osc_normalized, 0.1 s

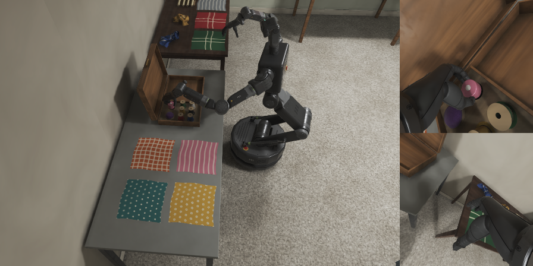R 421 -301 1042, 0 1 -100, 98 17 0, 96, tips 15 -12 123, 21 106 124, 4 106 125, -13 107 122, -28 104 102. L 659 423 866, 0 0 -100, -100 9 0, 42, tips 15 -18 125, 24 -76 125, 7 -74 125, -10 -42 56, -22 -41 51. Base. Camera -55 1702 2336, 22 -58 -78, -94 -34 -2

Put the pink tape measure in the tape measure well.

[0.000, 0.000, 0.000, 0.000, 0.000, 0.000, -1.00, 0.000, 0.000, 0.000, 0.000, 0.000, 0.000, 0.000, 0.000, 0.000, 0.000, 0.000, 0.000, 0.000, 0.000, 0.000, 0.000, -0.001, -0.014, 0.000, 0.000, 0.000, 0.43, 0.000, 0.000, 0.000, 0.000, 0.000, 0.000, 0.000, 0.000, 0.000, 0.000, 0.000, 0.000, 0.000, 0.000, 0.000, 0.000, 0.000, 0.000]
